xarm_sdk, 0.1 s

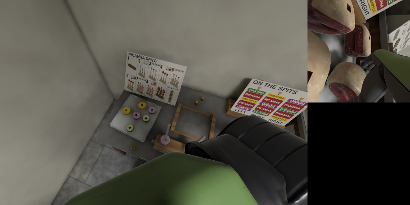R -70 -658 70, -64 -8 -77, 13 -99 0, 70, tips 15 5 125, 21 89 126, 4 90 125, -12 90 122. Base. Camera 110 -27 893, 46 -20 -87, -40 -92 0
arm.set_servo_cartesian([-70.0, -658.2, 70.4, -179.9, 40.0, 7.3])
arm.set_gripper_position(618)
arm.move_thumb(15.2, 4.7, 124.8)
arm.move_index(20.9, 89.3, 125.8)
arm.move_middle(4.2, 89.8, 125.2)
arm.move_ring(-12.1, 89.7, 121.5)
base.move(0.0, 0.0, 0.0)

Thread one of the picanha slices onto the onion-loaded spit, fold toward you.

arm.set_servo_cartesian([-69.8, -658.2, 70.5, -179.9, 40.0, 7.3])
arm.set_gripper_position(550)
arm.move_thumb(15.2, 10.7, 124.8)
arm.move_index(20.9, 83.3, 125.8)
arm.move_middle(4.2, 81.8, 125.2)
arm.move_ring(-12.1, 81.7, 121.5)
